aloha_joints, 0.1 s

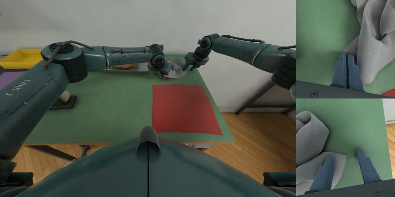R joints 90 32 -102 56 93 -57 21, 681 -253 837, 38 11 -92, 9 -99 -8, 40. L joints 89 1 -103 61 74 -52 42, 625 -80 837, 48 -25 -84, -46 -89 0, 1. Torso joints 305. Base. Head 0 50. Camera 105 0 1228, 64 0 -76, 0 -100 0
[1.559, 0.017, -1.803, 1.067, 1.297, -0.903, 0.734, 0.01, 1.572, 0.556, -1.780, 0.978, 1.629, -0.998, 0.360, 0.36, 0.305, 0.000, 0.000, 0.000, 0.001, 0.872]

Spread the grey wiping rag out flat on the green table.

[1.553, 0.011, -1.804, 1.056, 1.303, -0.903, 0.726, 0.01, 1.563, 0.551, -1.778, 0.966, 1.635, -0.996, 0.351, 0.36, 0.304, 0.000, 0.000, 0.000, 0.003, 0.872]
